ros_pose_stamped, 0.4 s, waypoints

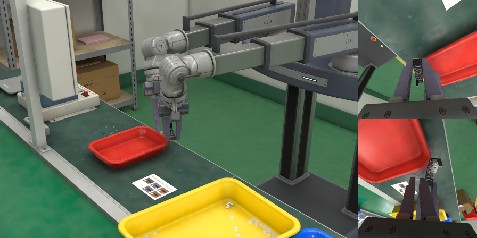R 680 -43 86, 22 39 -89, -86 50 1, 9. L 671 -2 73, -17 -26 -95, 87 -50 -2, 20. Camera 1424 956 696, -57 -70 -42, -77 63 -1
right_pose: {position: {x: 0.6801, y: -0.0430, z: 0.0858}, orientation: {x: -0.485, y: 0.844, z: 0.119, w: 0.198}}
right_gripper: {position: 0.0091}
left_pose: {position: {x: 0.6712, y: -0.0017, z: 0.0725}, orientation: {x: 0.853, y: 0.496, z: -0.143, w: 0.071}}
left_gripper: {position: 0.0197}

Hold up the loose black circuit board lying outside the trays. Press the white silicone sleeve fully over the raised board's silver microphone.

right_pose: {position: {x: 0.6812, y: -0.0428, z: 0.0814}, orientation: {x: -0.487, y: 0.848, z: 0.108, w: 0.179}}
right_gripper: {position: 0.0000}
left_pose: {position: {x: 0.6708, y: -0.0016, z: 0.0724}, orientation: {x: 0.853, y: 0.496, z: -0.143, w: 0.071}}
left_gripper: {position: 0.0005}
